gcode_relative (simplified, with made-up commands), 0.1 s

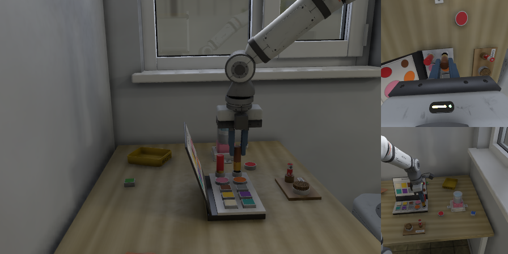R 467 -110 95, 1 -12 -99, -99 -13 0, 19. Base. Camera 507 719 377, 10 -96 -25, -100 -9 -2

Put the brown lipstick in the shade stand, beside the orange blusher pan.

G91 G1 X0.0 Y-0.5 Z-1.7 A0.0 B0.0 C0.0 S14.8
